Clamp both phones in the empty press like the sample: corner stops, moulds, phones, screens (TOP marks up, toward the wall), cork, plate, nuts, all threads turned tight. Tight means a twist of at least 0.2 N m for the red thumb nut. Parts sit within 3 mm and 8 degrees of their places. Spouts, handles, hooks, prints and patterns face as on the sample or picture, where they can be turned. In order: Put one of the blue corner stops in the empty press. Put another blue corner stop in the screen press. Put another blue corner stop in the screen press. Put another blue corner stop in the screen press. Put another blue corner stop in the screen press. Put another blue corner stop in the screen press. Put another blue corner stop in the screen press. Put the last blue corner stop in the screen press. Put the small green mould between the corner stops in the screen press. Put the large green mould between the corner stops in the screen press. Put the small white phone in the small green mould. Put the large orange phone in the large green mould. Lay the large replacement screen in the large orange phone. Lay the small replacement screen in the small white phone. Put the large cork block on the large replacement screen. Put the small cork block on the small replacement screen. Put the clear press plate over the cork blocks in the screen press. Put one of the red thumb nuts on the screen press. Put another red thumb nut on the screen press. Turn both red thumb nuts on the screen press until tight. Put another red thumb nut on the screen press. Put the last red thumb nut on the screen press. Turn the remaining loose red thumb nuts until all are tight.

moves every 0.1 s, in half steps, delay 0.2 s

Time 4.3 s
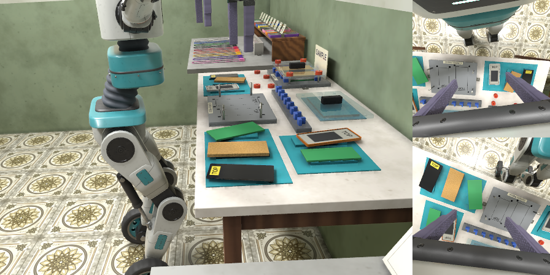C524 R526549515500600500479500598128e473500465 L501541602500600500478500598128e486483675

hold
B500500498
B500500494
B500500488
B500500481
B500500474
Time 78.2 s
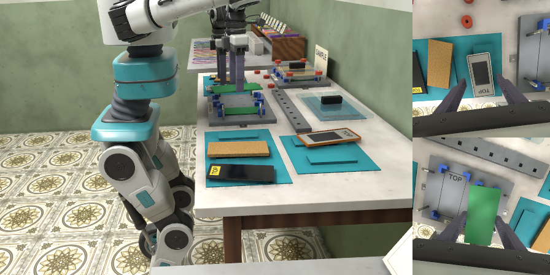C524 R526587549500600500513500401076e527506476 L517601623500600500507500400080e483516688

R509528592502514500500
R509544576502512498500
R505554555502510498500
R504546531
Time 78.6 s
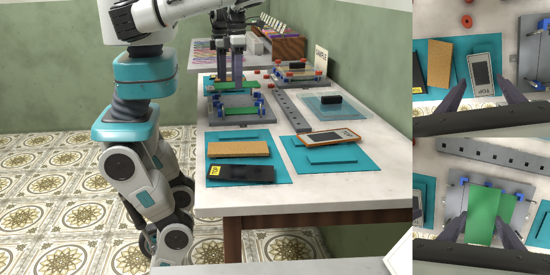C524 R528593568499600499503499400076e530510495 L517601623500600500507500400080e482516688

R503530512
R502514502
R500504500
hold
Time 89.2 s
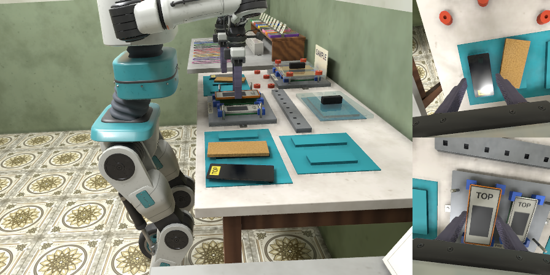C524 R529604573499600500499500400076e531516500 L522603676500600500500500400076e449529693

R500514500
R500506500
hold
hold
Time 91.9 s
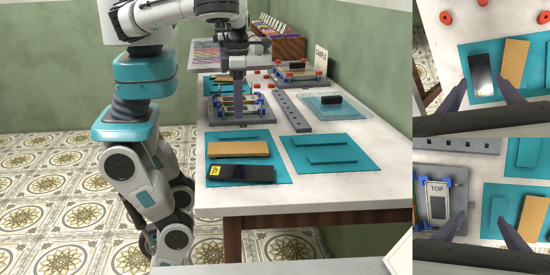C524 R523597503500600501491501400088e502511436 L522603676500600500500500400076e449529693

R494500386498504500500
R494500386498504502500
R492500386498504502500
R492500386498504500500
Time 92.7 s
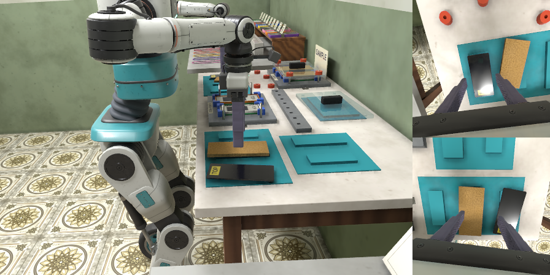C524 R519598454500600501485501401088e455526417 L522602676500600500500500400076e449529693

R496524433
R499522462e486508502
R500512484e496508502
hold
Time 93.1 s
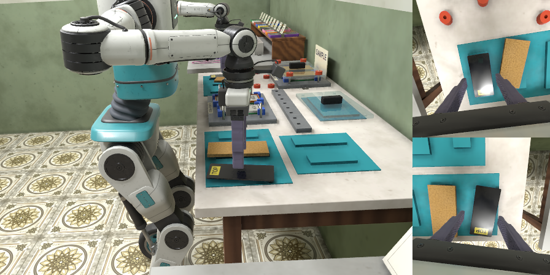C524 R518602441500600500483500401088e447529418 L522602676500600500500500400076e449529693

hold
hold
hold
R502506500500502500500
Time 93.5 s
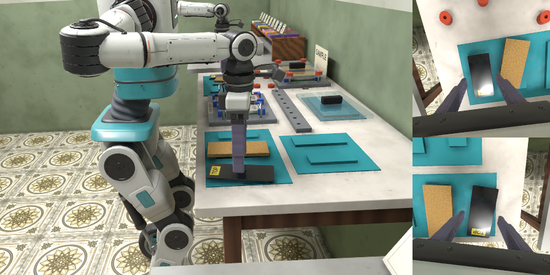C524 R518602441500600500483500401088e447529418 L522603676500600500500500400076e449529693

R502514500
R500524498500502500500
R500528498
R500524500
R500518502
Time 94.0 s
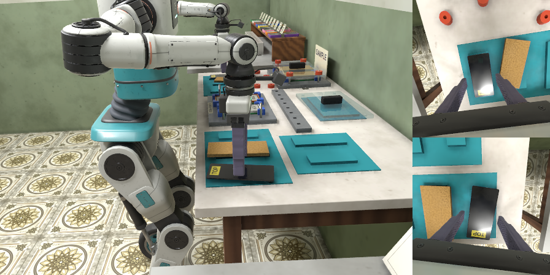C524 R518607441500600500482500402088e448529418 L522602676500600500500500400076e449529693

hold
hold
hold
R500500500500500500481
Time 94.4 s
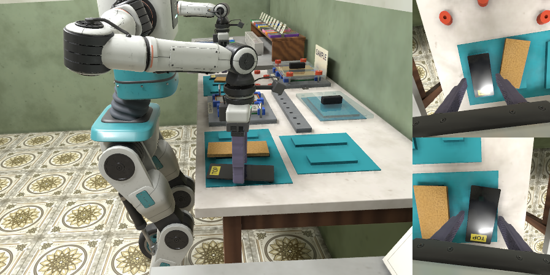C524 R518609441500600500482500402088e448529418 L522602676500600500500500400076e449529693

hold
hold
hold
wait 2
R500492500 L500500500500500500491
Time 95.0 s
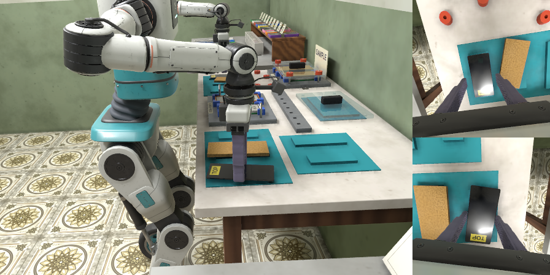C524 R518609441500600500482500402072e448529418 L522602676500600500500500400076e449529693

R500482500500500500497 L498500500
R501460506500494500500 L498500500500498500500
R502436518500486500500
R503424541500472500500
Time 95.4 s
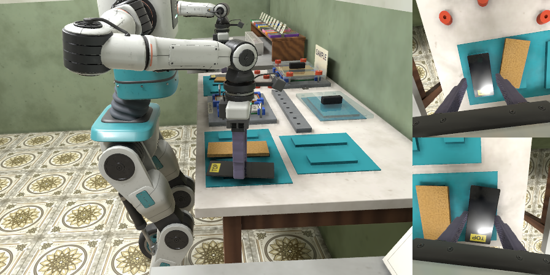C524 R518603442500600500485500401072e447529418 L522602676500600500500500400067e449529693

R504424565500454500500
R506442581500442500500
R507466592500434502500
R507486595500432502500
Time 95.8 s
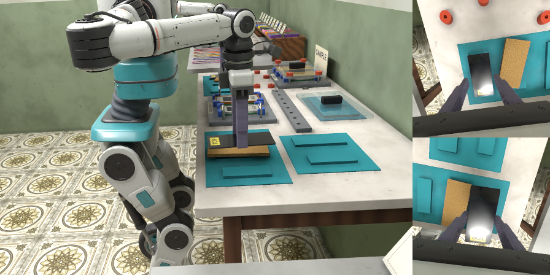C524 R519589454501600500515499401072e453526417 L522602676500600500500500400067e449529693

R507496595502432500500e571464511
R507498593502432500500
R507500593502432500500
R507502595502434500500
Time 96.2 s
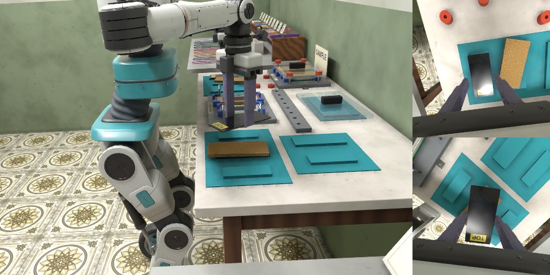C524 R521587475500600499562499422072e470518419 L522602676500600500500500400067e449529693

R507500595502434500500e590464541
R507498593502432500500e590462553
R507498593502432500500
R509500596502432500500
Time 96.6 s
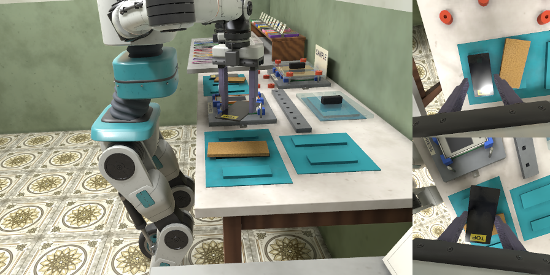C524 R522587495500600499593500463072e491510428 L522603676500600500500500400067e449529693

R507500595502432500500
R507500593502434500500
R507500593502434500500e567486581
R507500593502432500500
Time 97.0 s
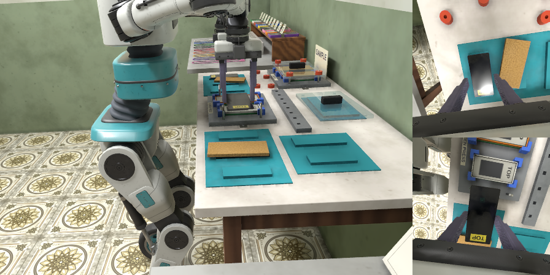C524 R524588519500600500598500520072e509507444 L522602676500600500500500400067e449529693

R507498593500432500500
R507500595502432500500
R507500595502432498500
R507500593502432498500
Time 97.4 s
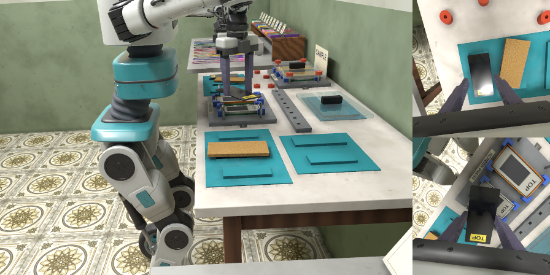C524 R526588539499600500575501566072e522506463 L522603676500600500500500400067e449529693

R507500593502432500500
R507508593502434500500e521512591
R507520593500434500500e515514590
R506536583500440498500
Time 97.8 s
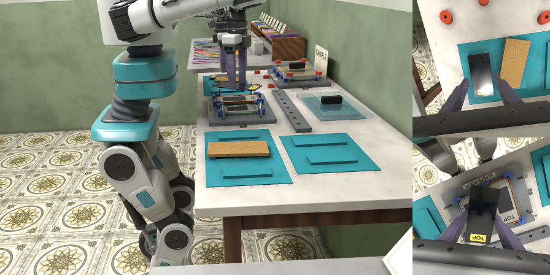C524 R527589560499600500533501594072e529508484 L522602676500600500500500400067e449529693

R506552565502452498500
R505552543502468500500
R502538520502484500500
R501520506
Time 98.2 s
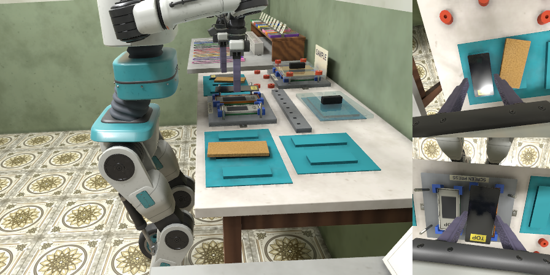C524 R528598572499600499503501600072e531515499 L522602676500600500500500400067e449530693

R502508500
R500502498500500498500
hold
R500498500
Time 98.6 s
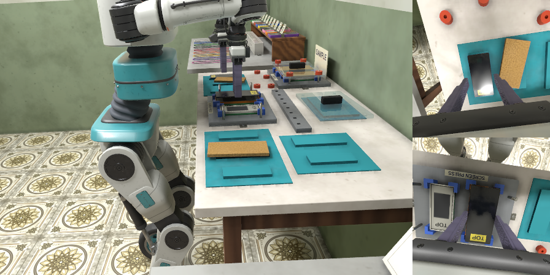C524 R528601573500600500501500600072e531517500 L522602676500600500500500400067e449530693

hold
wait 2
R502498500
hold
hold
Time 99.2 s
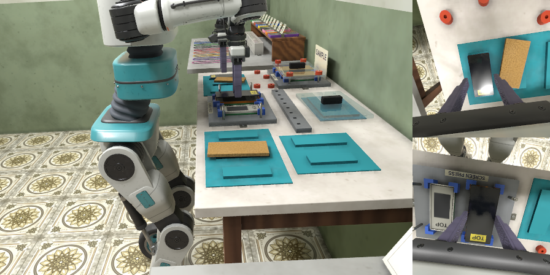C524 R529600573500600500501500600072e531517500 L522602676500600500500500400067e449530693

hold
R500504500500500502500 L502506500
R500510498 L502514498
R500514498 L502522498
R500516500 L500526500
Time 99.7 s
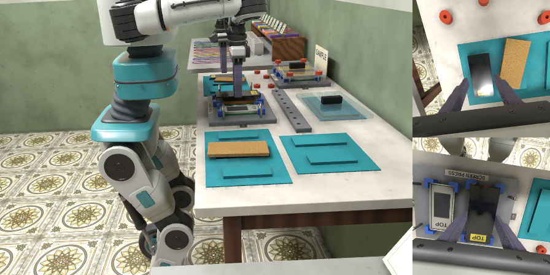C524 R529601573499600500501500600072e531517500 L522604676500600500500500400067e449529693

R500514500 L500522500
R500510500 L500516500
R500506500 L500510500
hold
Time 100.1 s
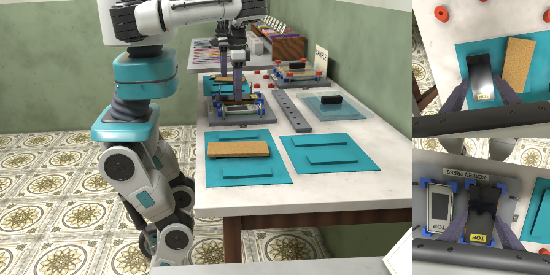C524 R529604573499600500501500600072e531519500 L522609676500600500500500400067e450529693

hold
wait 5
R498500500500500500513 L500500500500500500490
hold
hold
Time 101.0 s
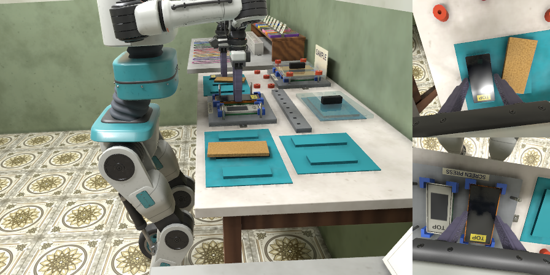C524 R529605573499600500501500600076e531519500 L522609676500600500500500400067e450529693

hold
R502494500 L500492500
R502480500 L500478500500500500497
R499456492500508500508 L501454494500504500500
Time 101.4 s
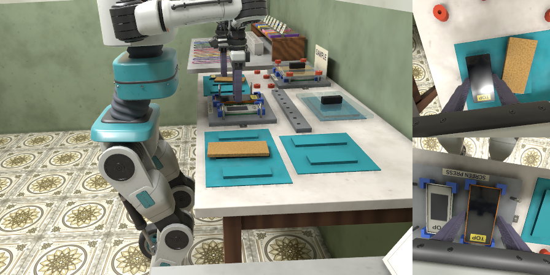C524 R529604573499600500501500600085e531519500 L522609676500600500500500400060e450529693

R497432477500520500500 L502428486500510500500
R496430453500542500500 L502418466500524500500
R495448425500566500500 L504426436500544500500
R493470408500582500500 L504448414500558500500
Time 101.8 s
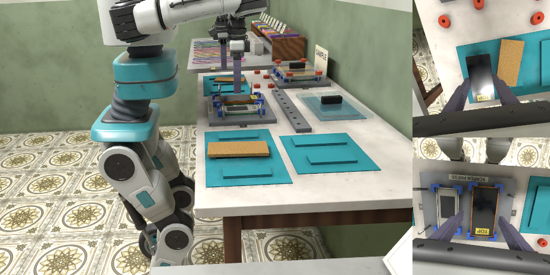C524 R528590565500600500524500597093e530512493 L522593670501600500487500401060e450529693

R492488400500590502500e479474403 L506474404500566500500
R492498398500592502500e472478400 L506492400500570502500
R492500398498592500500 L506500398500570502500
R490502398498592500500 L504500398500570500500
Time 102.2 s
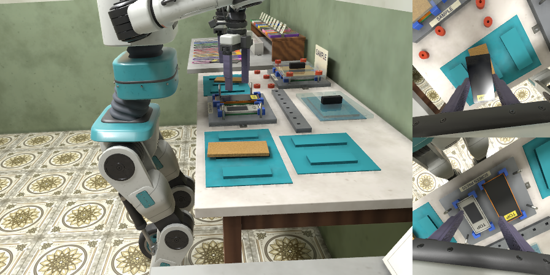C524 R526588547500600501574499568093e525506472 L523588652500600500446500416060e460524693

R492500398498592502500 L504500398498570500500e581464482
R492500398500592502500 L506500398498570500500e588458474
R492500398500592500500 L506500398498570500500e591460467
R490500398498592500500 L504500398498570502500
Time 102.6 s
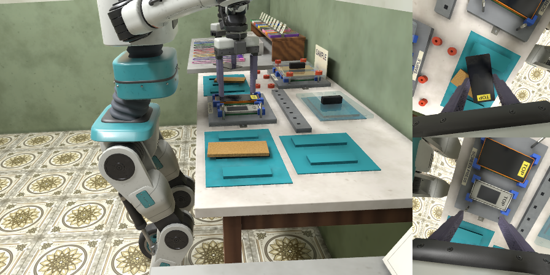C524 R524588522500600502600500496093e514505451 L524588627500600501408500462060e479516689

R492500398498592502500 L506500398500568500500
R492502398498592502500 L506500398498568500500
R492502398498592500500e407520432 L506500398498570500500
R490512398498592500500e404528440 L506498400498570500500e580476421
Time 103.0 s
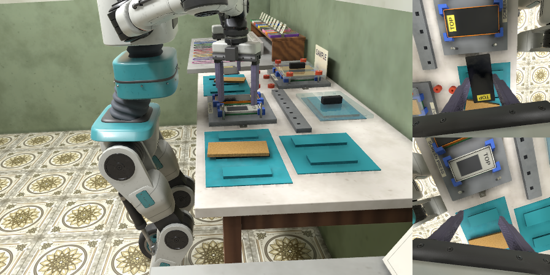C524 R522588499500600501573500432093e496509432 L525588604500600501401500514060e500510677

R492528398498592502500e406542448 L506498398498570500500
R491544404498586502500e412548459 L506500398500570500500
R492554414498576500500e423544473 L506500398500570500500
R494548437498556500500e445526485 L506500398498570500500
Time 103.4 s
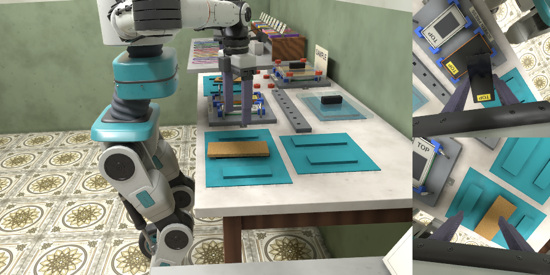C524 R520593480500600501522500403093e475517421 L526588585500600501418499557060e517506658

R496528465498530500500e473514493 L506500400498570500500
R502510486498512500500 L506506400498570500500
L506516400498570500500
R500500500500500500500 L505532408498564500500
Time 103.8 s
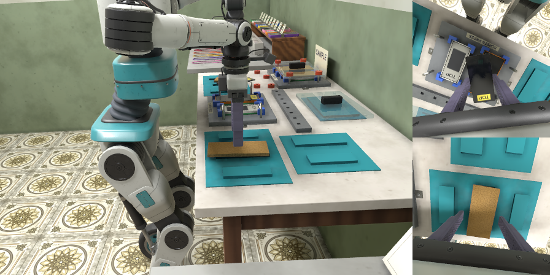C524 R519600471500600500494500400093e467521419 L527588563500600501459499591060e528507636

L505552424500552500500
L504556448500536498500
L503542474498518498500
L501524492
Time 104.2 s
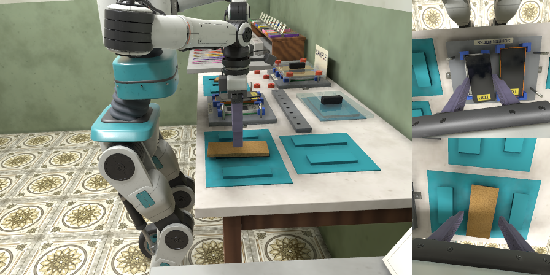C524 R519601471500600500494500400093e467521419 L528599545500600501499499600060e532514618

L500510500498502500500
hold
hold
hold
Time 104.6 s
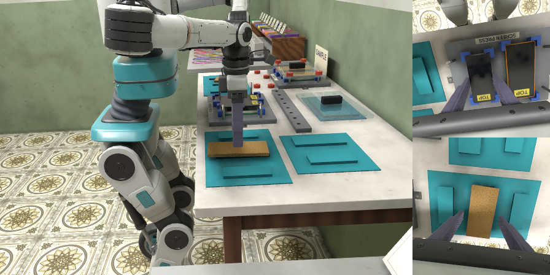C524 R519600471500600500494500400093e467521419 L528601545500600500500500600060e532516618

R502508500 L502504500500498500500
R502518498 L502508500
R500528498 L500512500500498500500
R500532500 L500514500
R500528500 L500512500
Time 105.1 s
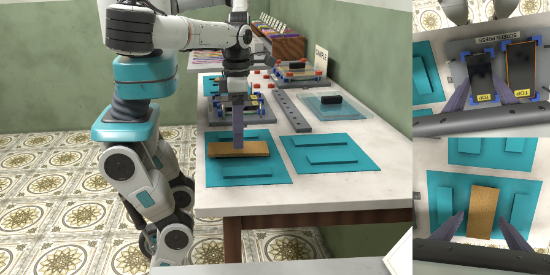C524 R519604471500600500494500400093e468522419 L528603545500600500499500600060e532517618

R500520500 L500510500
R500512500
hold
hold
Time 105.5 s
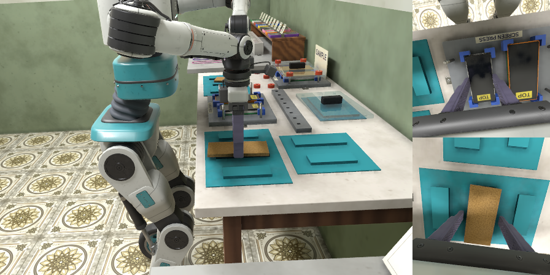C524 R519609471500600500494500400093e469522419 L528605545500600500499500600060e532518617

hold
hold
R500498500500500500481 L498500500500500500513
hold
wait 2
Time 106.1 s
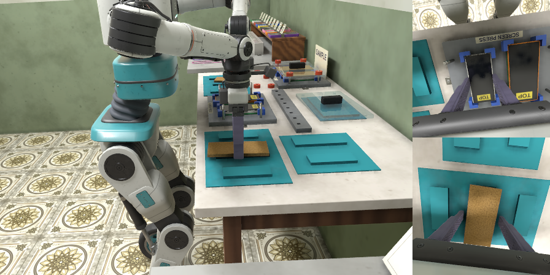C524 R520609471500600500494500400084e469522419 L528605545500600500499500600060e532518617

hold
R500502500500500500496
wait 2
R500498500 L500498500
R500488500 L500488500
R500472502 L502472502500498500508
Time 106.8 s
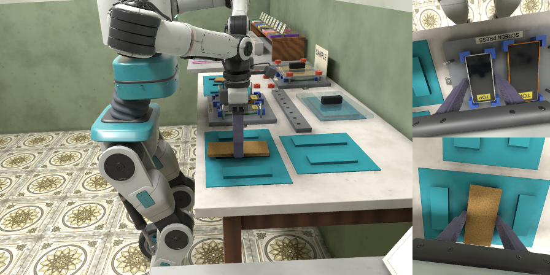C524 R520608471500600500494500400076e469522419 L528605545500600500499500600073e532518617

R500448514 L500450514500490500500
R502428531 L501432528500478500500
R505422555 L499438554500460500500
R507432577500498500500e572450525 L499454576500442500500e481462574
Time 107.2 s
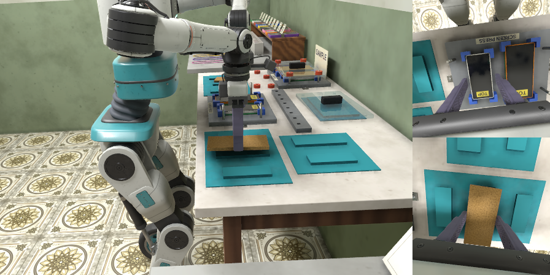C524 R520598474500600500494500400076e470520419 L528594548500600500491500600073e531513622

R507456590 L499476589500432500500e476470584
R507478593 L499492593500430502500
R507492595502498500500 L499500595502428502500
R509498596 L498500597502426502500
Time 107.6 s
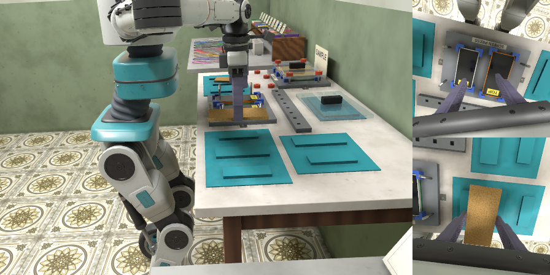C524 R521588493500600499495499400076e488510427 L528588566501600499446501584081e526507640

R509500596502498500500e584470573 L498500597500428500500
R507500593e577472580 L499500595500428500500
R507500593 L499500595502428500500
R507500595502498500500 L499500595502428500500
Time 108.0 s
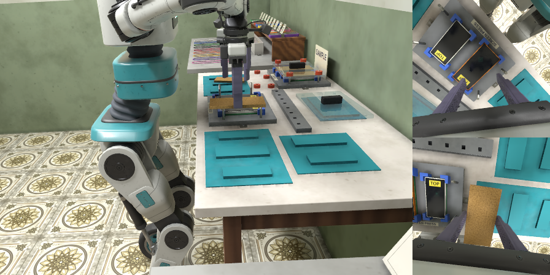C524 R523587511500600499496499400076e507503442 L528588584500600499413501549081e516507660

R509500596 L499500595502428500500e429508572
R509500596 L499502595500428502500e424510565
R509500594502498498500 L499500595500428500500
R507500593 L499500595502428500500
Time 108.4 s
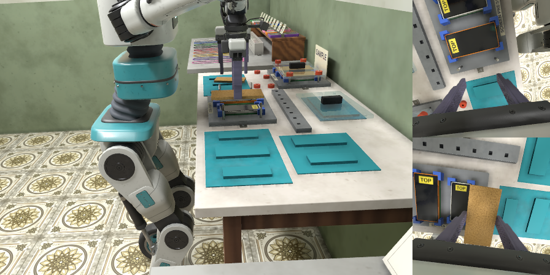C524 R525587534500600499497499400076e520501462 L528588607500600499401500489081e500509677

R507500593500498500500 L499500595502428500500
R509502594500498500500 L500502597502428500500
R507514593 L498514597502428500500
R507528590502498498500 L499526593502428500500
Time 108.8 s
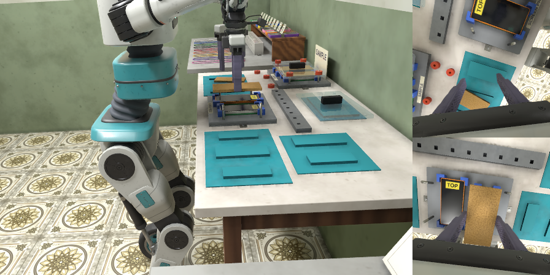C524 R527588555500600499499499400076e527502483 L528588628500600499421500438081e481516688

R507546573 L499544591500432500500
R505556555 L500554583500438500500
R502546531e502518534 L499544560502454500500
R501528510e500508514 L500528536502472500500
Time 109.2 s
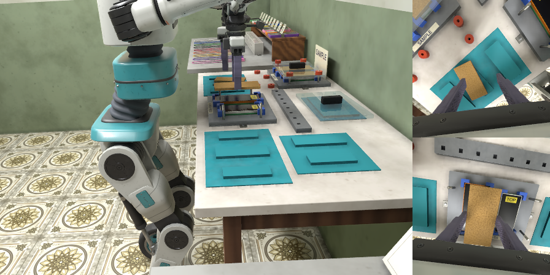C524 R528597571500600499499499400076e529508500 L528597648500600499462499407081e467523692

R502512500 L500514518502486500500
hold
hold
hold
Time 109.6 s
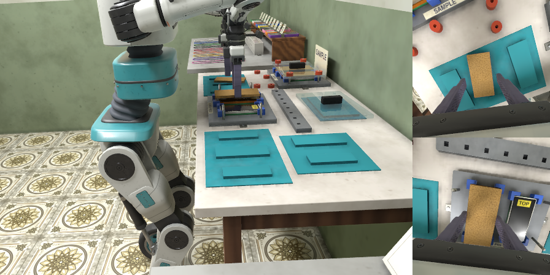C524 R528601573500600500499500400076e530510501 L527601653500600500476500403081e464524693

R500502500500498500500 L502506496500502498500
R500506500 L502516496
R500512500500498500500 L500526498
R500514500 L500530498
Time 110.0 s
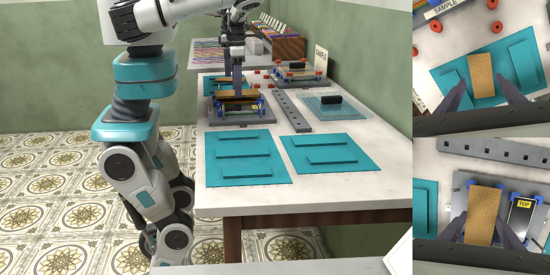C524 R528601573500600500500500400076e530510501 L528603653500600500475500403081e465524693

R500512500 L500528500
R500508500 L500520500
R500506500 L500510500
hold
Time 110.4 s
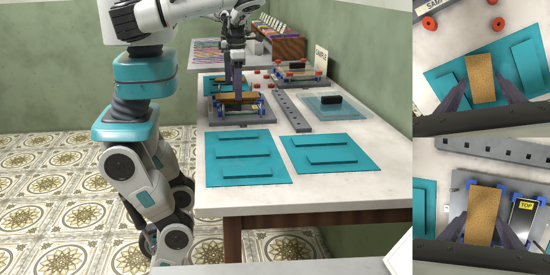C524 R529604573500600500501500400076e530511502 L528608653500600500475500403081e466524692

hold
R500502500500500500513 L500500500498500500481
hold
hold
hold
